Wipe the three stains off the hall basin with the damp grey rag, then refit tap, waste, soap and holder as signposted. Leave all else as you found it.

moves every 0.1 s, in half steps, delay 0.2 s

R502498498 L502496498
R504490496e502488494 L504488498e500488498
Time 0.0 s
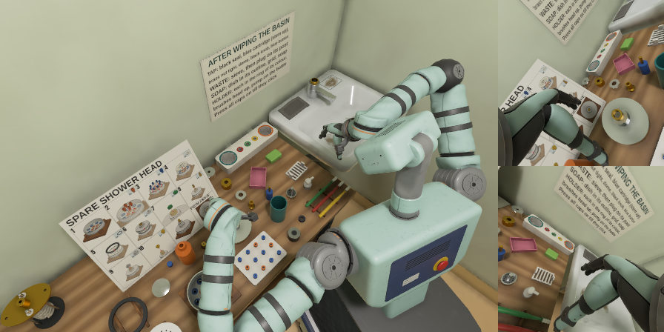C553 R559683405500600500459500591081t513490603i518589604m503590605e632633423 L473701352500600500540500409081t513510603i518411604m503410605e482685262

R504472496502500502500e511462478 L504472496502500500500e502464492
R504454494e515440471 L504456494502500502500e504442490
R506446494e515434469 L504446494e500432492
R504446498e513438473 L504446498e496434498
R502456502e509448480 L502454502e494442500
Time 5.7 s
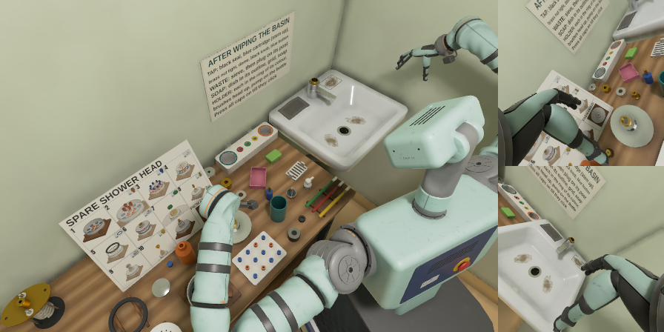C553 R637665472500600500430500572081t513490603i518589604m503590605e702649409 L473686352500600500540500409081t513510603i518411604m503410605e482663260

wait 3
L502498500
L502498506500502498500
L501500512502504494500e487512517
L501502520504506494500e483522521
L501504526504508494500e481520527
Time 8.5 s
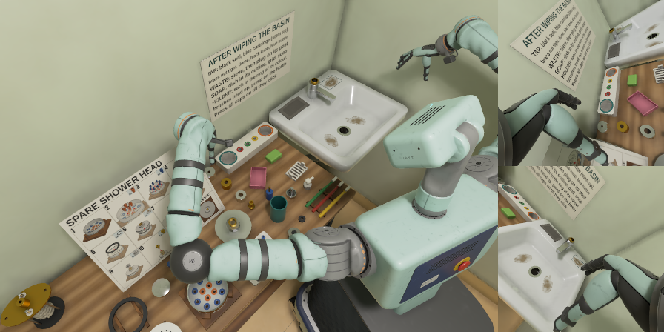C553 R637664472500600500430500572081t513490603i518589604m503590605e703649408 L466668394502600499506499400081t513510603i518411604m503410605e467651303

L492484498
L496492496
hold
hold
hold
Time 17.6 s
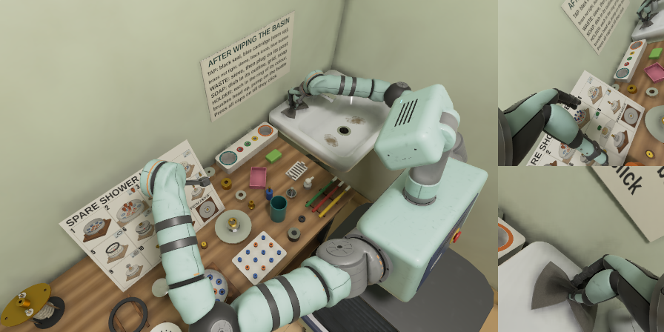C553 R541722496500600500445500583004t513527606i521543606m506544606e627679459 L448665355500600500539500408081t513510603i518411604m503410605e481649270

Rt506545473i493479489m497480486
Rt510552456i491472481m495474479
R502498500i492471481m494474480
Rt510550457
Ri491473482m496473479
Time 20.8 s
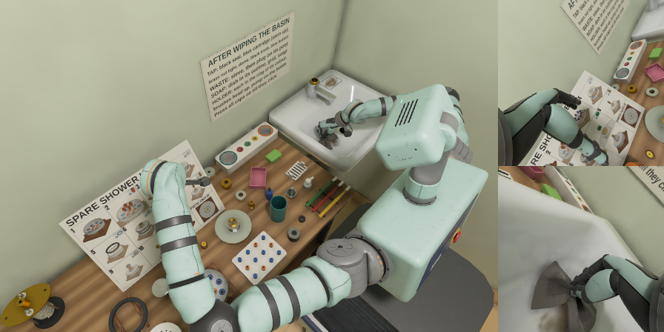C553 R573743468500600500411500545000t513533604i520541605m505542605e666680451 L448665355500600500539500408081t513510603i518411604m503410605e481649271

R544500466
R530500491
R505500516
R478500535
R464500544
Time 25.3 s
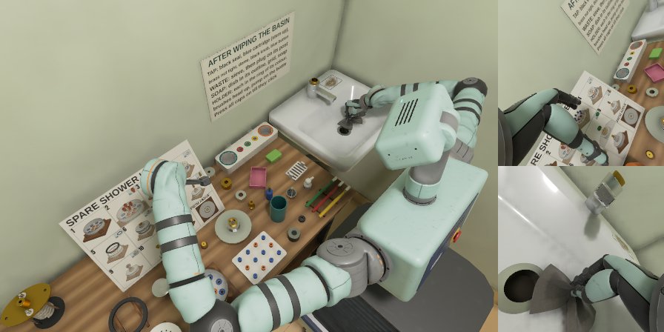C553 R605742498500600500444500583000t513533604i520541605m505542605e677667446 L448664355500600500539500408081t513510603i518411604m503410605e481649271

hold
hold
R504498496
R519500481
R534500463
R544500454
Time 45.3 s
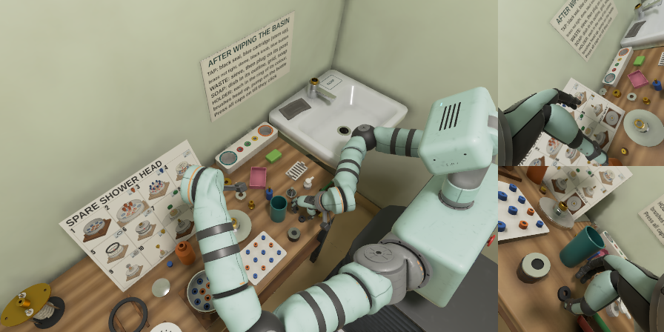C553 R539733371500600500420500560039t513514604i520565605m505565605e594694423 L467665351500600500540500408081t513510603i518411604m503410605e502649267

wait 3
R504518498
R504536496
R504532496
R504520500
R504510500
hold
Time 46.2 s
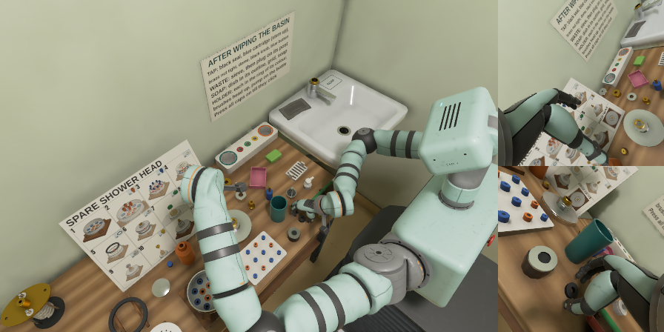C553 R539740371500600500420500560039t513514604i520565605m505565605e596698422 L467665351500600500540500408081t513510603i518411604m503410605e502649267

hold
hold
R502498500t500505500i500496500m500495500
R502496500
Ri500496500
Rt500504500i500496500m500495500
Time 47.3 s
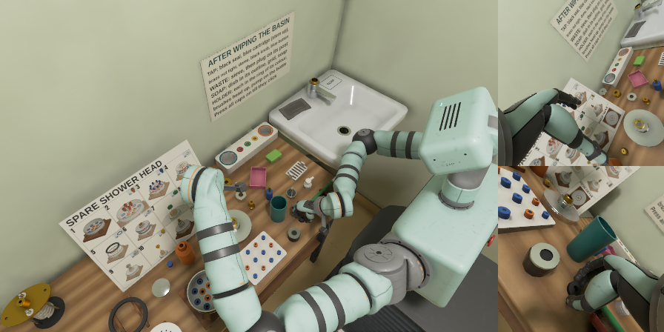C553 R539740371500600500420500560023t513521604i520556605m505555605e596698422 L467665351500600500540500408081t513510603i518411604m503410605e502649267

Rt500499500i500496500m500499500
Rt500504499i499500500m500499499
Rt501509498i499498499m500497498
Rt501513497i499497499m500496498
Rt501511497
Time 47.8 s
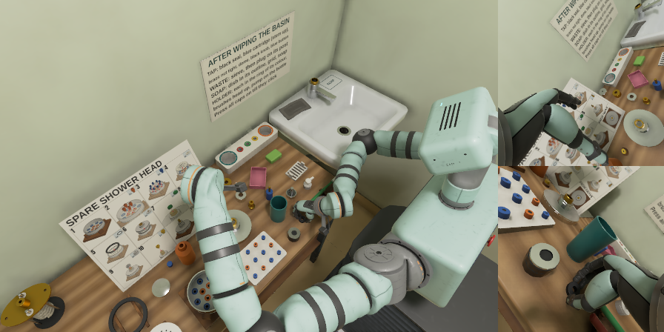C553 R539740371500600500420500560020t512521605i520554605m505553605e596698422 L467665351500600500540500408081t513510603i518411604m503410605e502649267

Rt501511497i499494498m500495498
hold
hold
R504476502
R506456508
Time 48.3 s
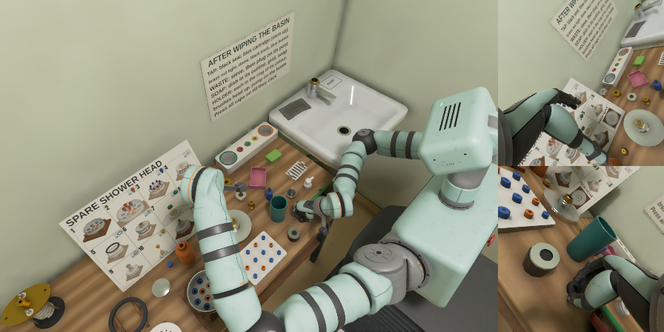C553 R539740371500600500420500560018t513524604i520555605m506552605e596698422 L467665351500600500540500408081t513510603i518411604m503410605e502649267

R509448532500502500500
R511446561
R516448587500502500500
R519452605500504500500
R521454611500504500500e567486565
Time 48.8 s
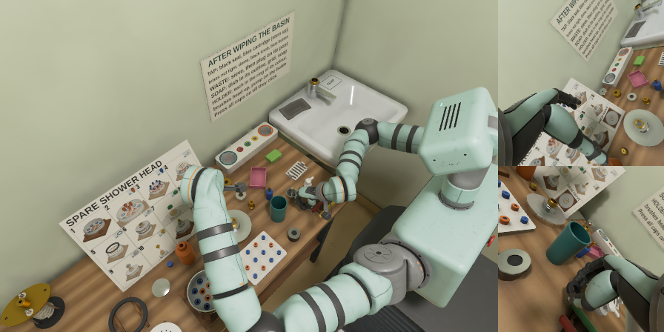C553 R541729381500600500420500560018t513524604i520554605m506552605e598692428 L467665351500600500540500408081t513510603i518411604m503410605e502649267

R523458615502504500500e573490559
R521462615502506500500e574488551
R521464615
R521464615500504500500
R521464617500504500500
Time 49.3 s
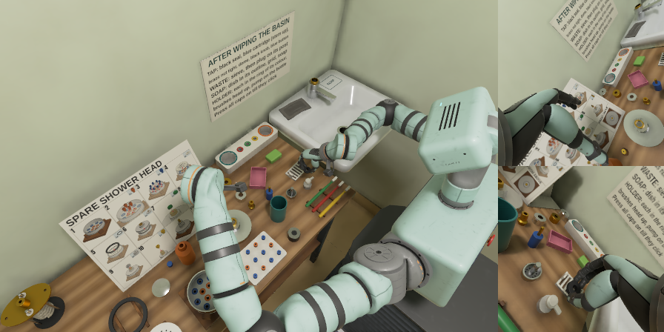C553 R547717415500600500423500564018t513524604i520554605m506552605e621687448 L467665351500600500540500408081t513510603i518411604m503410605e502649267

R521466617502504500500
R523466617502506500500
R523466617
R521466617502504500500
R521466615502504500500e530492505
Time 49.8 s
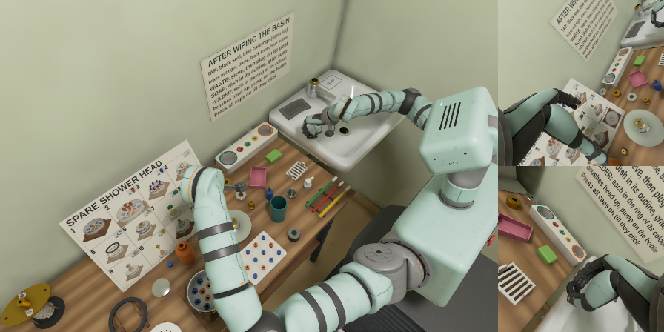C553 R552709445500600500425500566018t513524604i520554605m506552605e636683454 L467665351500600500540500408081t513510603i518411604m503410605e502649267

R521466615500504500500e520494503
R523466615500504500500
R521466615502506500500
R521466617
R521468615502504500500
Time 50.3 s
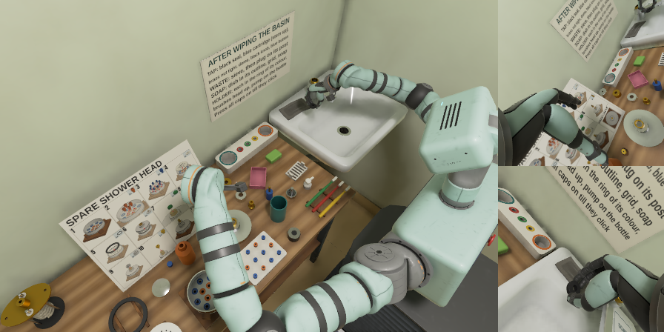C553 R558699481500600499428501570018t513524604i520554605m506552605e645678456 L468665351500600500540500408081t513510603i518411604m503410605e502648267

R519470613502504500500
R519472607502504500500
R516480587502504500500
R511488565
R506494538504502500500
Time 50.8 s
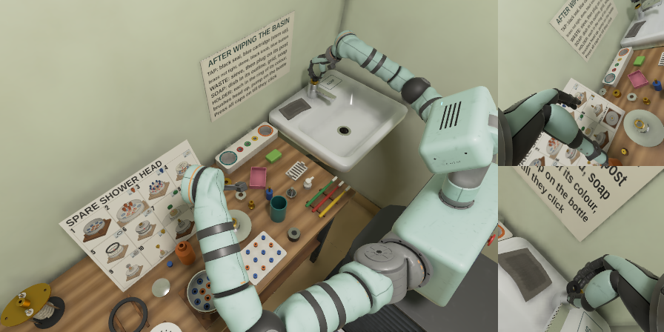C553 R563692511500600499431501572018t513524604i520554605m506552605e638671456 L468665351500600500540500408081t513510603i518411604m503410605e502648267

R503500518
R502500506
hold
Rt500510498i500495499
R502498496
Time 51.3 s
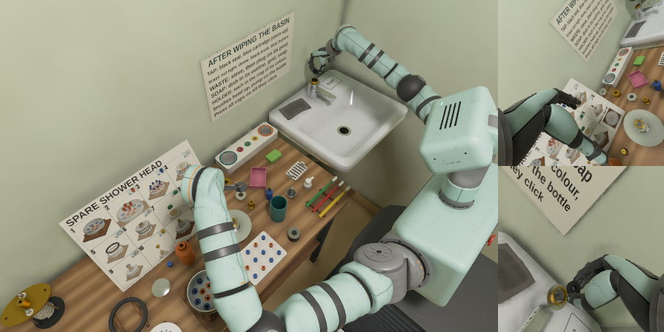C553 R564692517500600500431500573018t513524604i520554605m506552605e634670455 L468665351500600500540500408081t513510603i518411604m503410605e502648266

hold
hold
hold
hold
hold
R502496496
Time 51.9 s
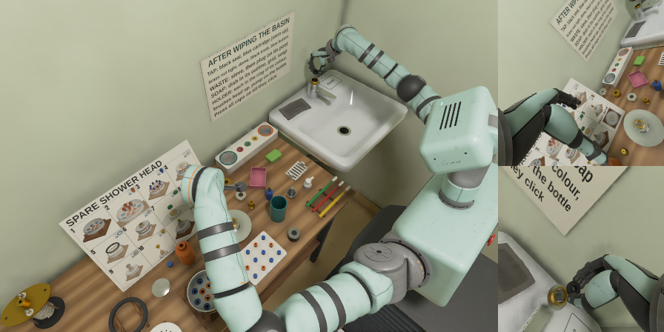C553 R563692517500600501431500573018t512523604i521554605m506552605e634670455 L468665351500600500540500408081t513510603i518411604m503410605e502648266

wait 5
R504514498
R504528498t502510497
R504534500
R504532500498500502500
R504524498
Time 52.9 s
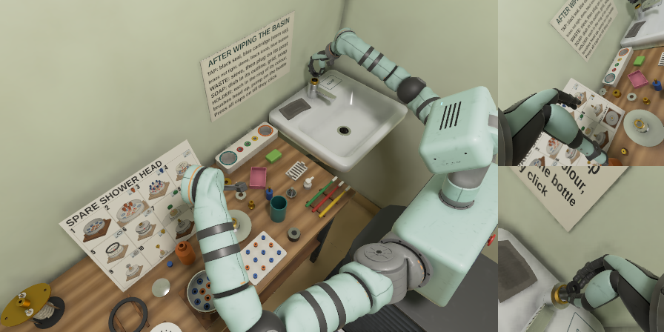C553 R564697517500600501431500573018t512524604i521554605m506552605e636673455 L468665351500600500540500408081t513510603i518411604m503410605e502648266

R504514498
R504506498
hold
hold
hold
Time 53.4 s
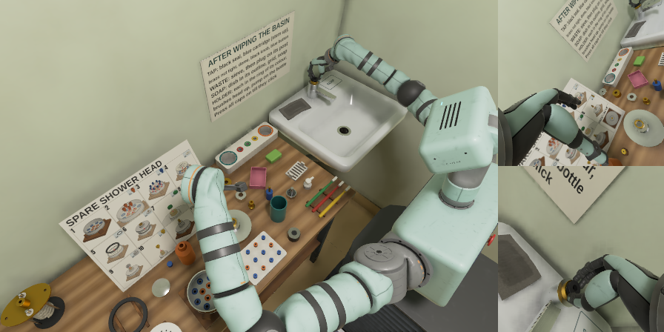C553 R564701517499600500431500573018t513524604i521555605m506552605e636675455 L468664351500600500540500408081t513510603i518411604m503410605e502648266

hold
Rt501505499i499497499m499497499
Rt500501500i500500501m500500501
Rt500499500i500501500m500501500
Rt500499500i500502500m501502500
Rt500498500i500502500m500503500
Rt500497500i500503500m500504500
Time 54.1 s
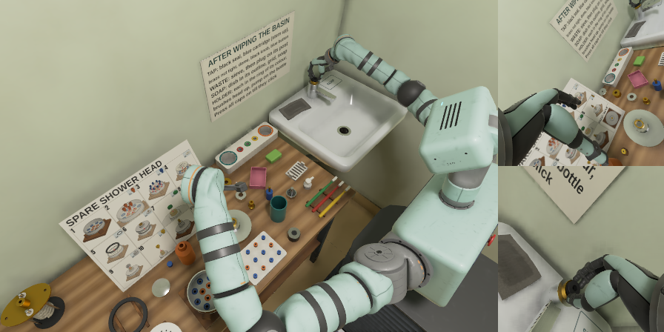C553 R564701517500600500431500573021t513522604i521556605m506553605e636675455 L468665351500600500540500408081t513510603i518411604m503410605e502648267

Rt500493500i500506500m500511500
Rt500495500m500512501
Rm500510500
Rm500502500
Rm500498500
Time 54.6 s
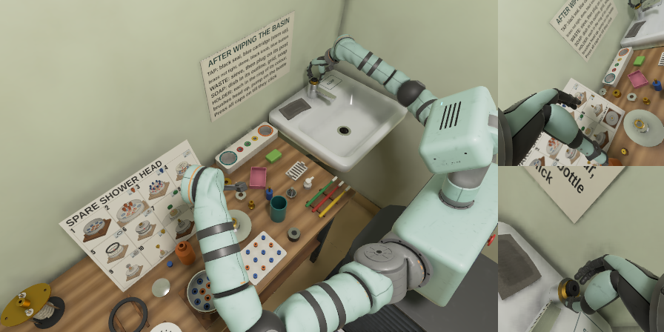C553 R564702517500600500431500573035t513516604i521562606m506565605e636675455 L468665351500600500540500408081t513510603i518411604m503410605e502648267

hold
hold
hold
R502486498
R498476498
R482482503
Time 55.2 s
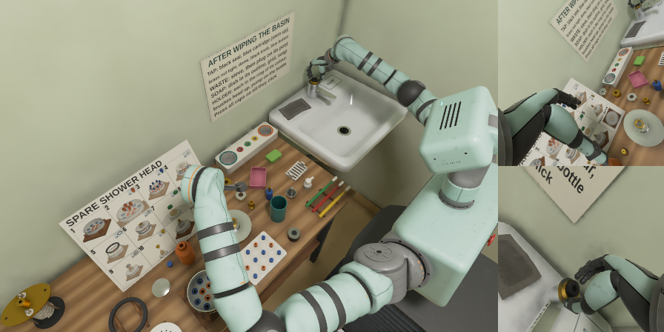C553 R564701517500600500431500573035t512515604i521562606m506563605e636675455 L468665351500600500540500408081t513510603i518411604m503410605e502648266

R468492509
R476500505
R492504500
R504506498
R506506498
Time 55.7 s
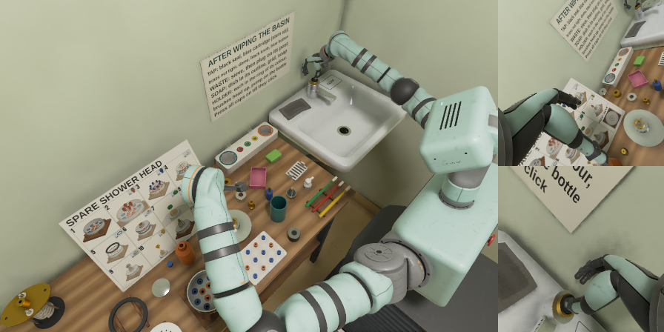C553 R558699518500600499431500573035t512515604i521563606m506563605e628671454 L467665351500600500540500408081t513510603i518411604m503410605e502648267

R506506502
R506508504
R506508506
R506508506
hold
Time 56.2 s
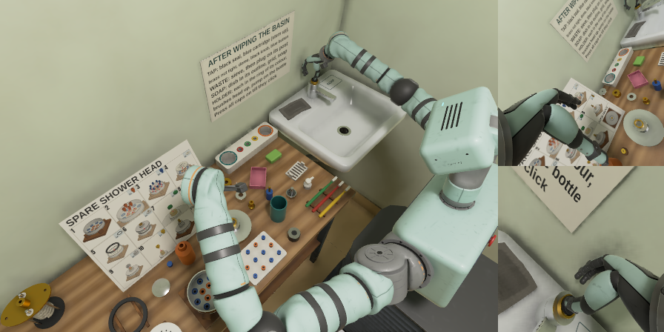C553 R559700519500600500431500573035t514516604i521563606m506563605e628671453 L468665351500600500540500408081t513510603i518411604m503410605e502648267

R506506504t497500500
R506498502
R504490502t496501500
R504490500
Rt500501500
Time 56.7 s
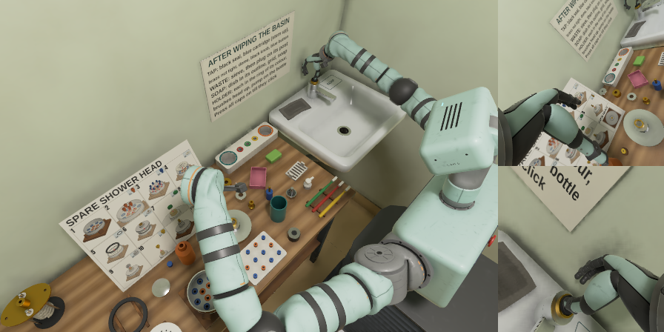C553 R559699519500600499431501573036t513515604i521562606m506563605e627671453 L467665351500600500540500408081t513510603i518411604m503410605e502649267

Rt501500500
hold
R502494496t501497500i499503500m500503500
R500482492t500492500i499509500m500508500
R497470482t500492500
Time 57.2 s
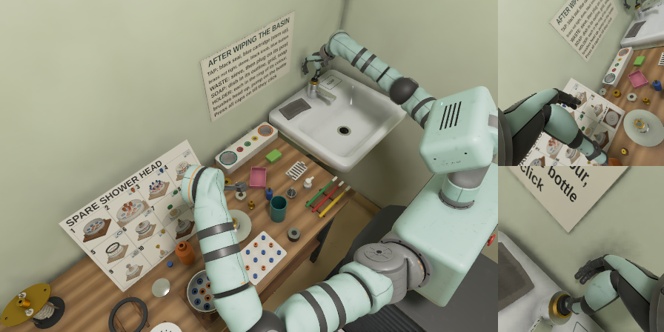C553 R559698520500600500431500573035t512515604i521563606m506563605e628670454 L468664351500600500540500408081t513510603i518411604m503410605e502648266

R488474457500496500500i500506500
R477484429500494500500
R468494407500492500500
R463502392498492500500
R461508388498492500500
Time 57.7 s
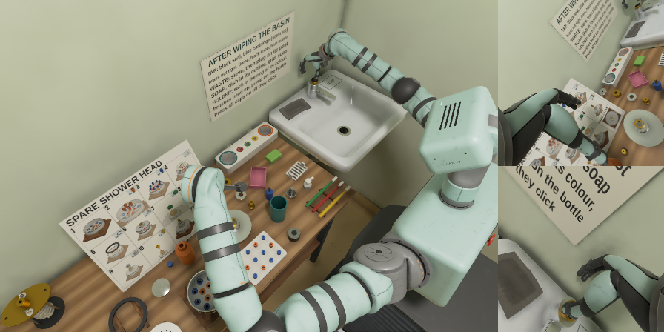C553 R555694508500600500429499570051t512507604i520571606m506571605e632673455 L468664351500600500540500408081t513510603i518411604m503410605e502648266

R459512386498490500500e494518496
R459514386498490500500e486512495
R461516386498490500500
R461516386498490500500
R461516388498492500500
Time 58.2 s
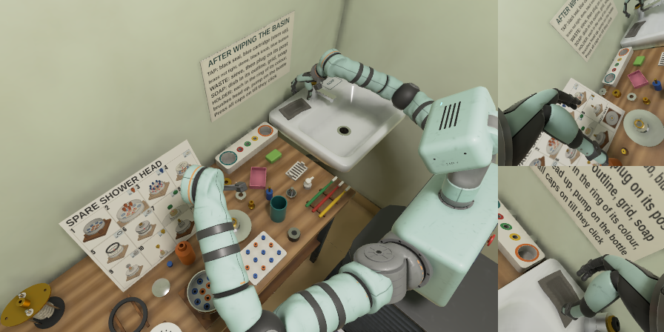C553 R543697478500600501423500564052t512507604i520571606m506571605e631678454 L468665351500600500540500408081t513510603i518411604m503410605e502649267

R459516388498492500500
R459516388498490500500
R461516390500490500500
R463516390500490500500
R461518388498490502500
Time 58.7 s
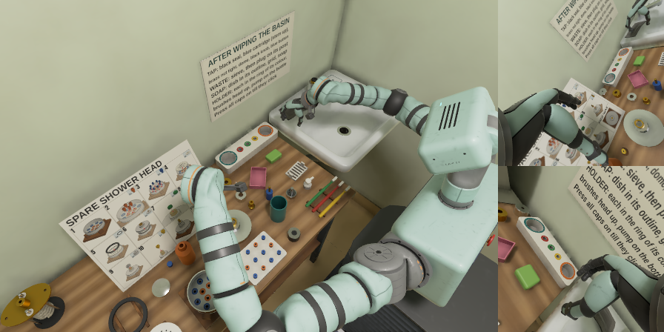C553 R532702450500600500419500558052t512507604i520571606m506571605e621680450 L467665351500600500540500408081t513510603i518411604m503410605e502649267

R461518390498492502500
R463518390500492500500
R463520390500490500500
R463520394500492500500
R466522402498492500500
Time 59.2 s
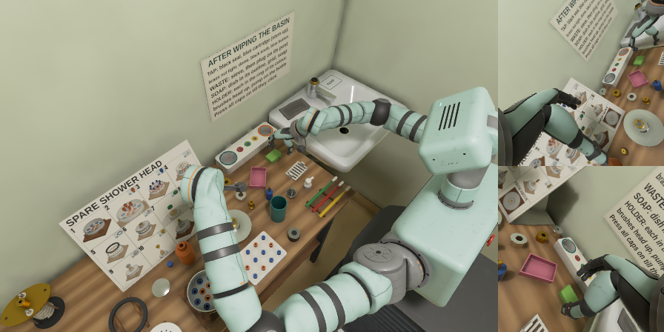C553 R519708416500600501414500551052t512507604i520571606m506571605e602683437 L467665351500600500540500408081t513510603i518411604m503410605e502649267

R473522421498492502500
R482522443
R491516468500498502500
R499512486
R502506496
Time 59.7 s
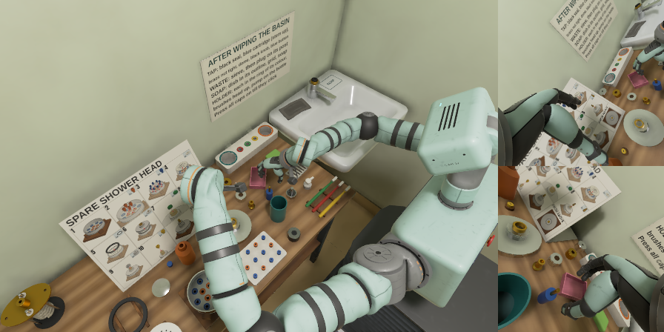C553 R511715395500600500411500546052t512507604i520571606m506571605e593685426 L467665351500600500540500408081t513510603i518411604m503410605e502649267

hold
hold
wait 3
R504496502
hold
hold
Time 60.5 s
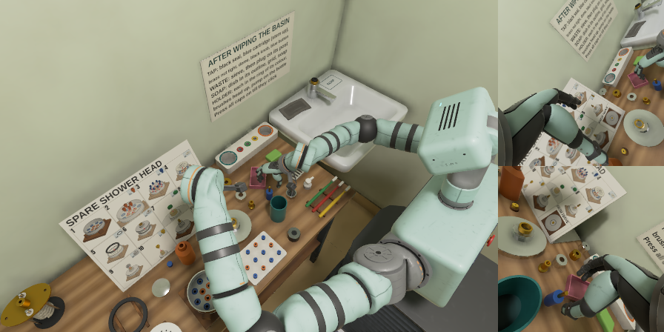C553 R511717394500600500411500545052t512507604i520571606m506571605e593686426 L467665351500600500540500408081t513510603i518411604m503410605e502649267

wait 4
R504518500t500506500i500496500m500495500
R504538498
R504546498i500496500m500495500
R502548500t500504500i500495500m500495500
R502548500t500504500i500495500m500495500
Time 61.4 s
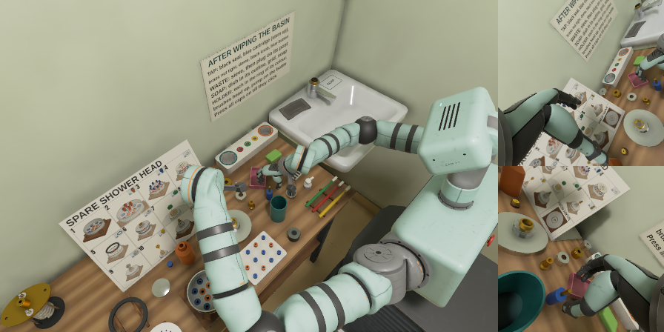C553 R511721394500600500411500545045t512511604i520569606m506568605e594689425 L467665351500600500540500408081t513510603i518411604m503410605e502649267

R504546500t500504500i500495500m500495500
R504534500t500504500i500494500m500495500
R504520500t500504500i500494500m500495500
R502508500t500504500i500494500m500495500
Rt500504500i500494500m500495500
